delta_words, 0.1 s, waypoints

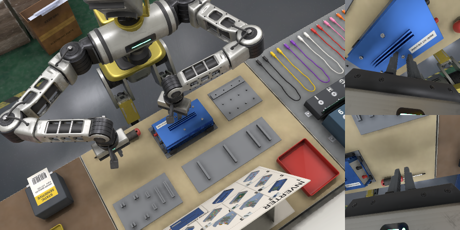R -263 1035 388, 0 100 0, -85 0 -53, 11. L -61 1084 560, -1 100 0, -93 -1 37, 22. Base. Camera 1155, -6 89 46, 100 7 0

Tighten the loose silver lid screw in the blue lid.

R right 1 away 1 tipaway 0 L up 1 tipaway 0 close 3 B500500500
